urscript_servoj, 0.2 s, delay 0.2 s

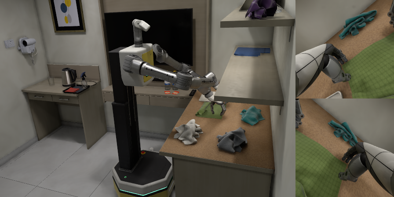R joints 75 23 -85 80 -139 67 -94, 642 49 39, -1 0 -100, 100 1 -1, 43, tips 14 21 134, 25 81 136, 7 80 135, -11 81 131. L joints 29 49 -47 106 24 -67 57, 645 275 34, -2 0 -100, -100 1 2, 43, tips 14 -21 134, 25 -80 135, 7 -81 135, -12 -81 132. Torso joints 766. Base. Camera 884 -1787 887, -37 85 -36, 92 38 -7
servoj([1.3160, 0.3970, -1.4882, 1.4035, -2.4181, 1.1722, -1.6368]) # right
rq_move(149) # right
set_thumb([0.014, 0.021, 0.134]) # right
set_index([0.025, 0.081, 0.136]) # right
set_middle([0.007, 0.080, 0.135]) # right
set_ring([-0.011, 0.081, 0.131]) # right
servoj([0.5112, 0.8539, -0.8274, 1.8574, 0.4271, -1.1626, 0.9991]) # left
rq_move(150) # left
set_thumb([0.014, -0.021, 0.134]) # left
set_index([0.025, -0.080, 0.135]) # left
set_middle([0.007, -0.081, 0.135]) # left
set_ring([-0.012, -0.081, 0.132]) # left
set_torso([0.766])
set_base([0.000, 0.000, 0.0000])

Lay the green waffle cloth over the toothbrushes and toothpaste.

servoj([1.3090, 0.3815, -1.4911, 1.3851, -2.4347, 1.1750, -1.6170]) # right
servoj([0.5005, 0.8463, -0.8280, 1.8440, 0.4044, -1.1402, 1.0011]) # left
set_thumb([0.014, -0.022, 0.134]) # left
set_ring([-0.012, -0.080, 0.132]) # left
set_base([0.000, 0.000, -0.0001])
